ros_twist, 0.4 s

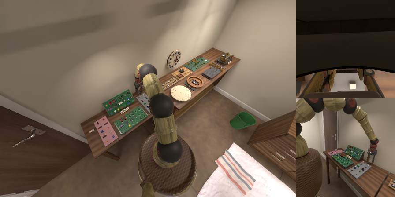R 709 -275 29, 9 0 -100, -2 -100 0, 38. Base. Camera 37 141 959, 45 -38 -81, -64 -77 0

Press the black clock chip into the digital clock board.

twist: {linear: {x: 0.000, y: 0.000, z: 0.000}, angular: {x: 0.00, y: 0.00, z: 0.00}}
gripper: {position: 0.053}
cmd_vel: {linear: {x: 0.000, y: 0.000}, angular: {z: 0.000}}
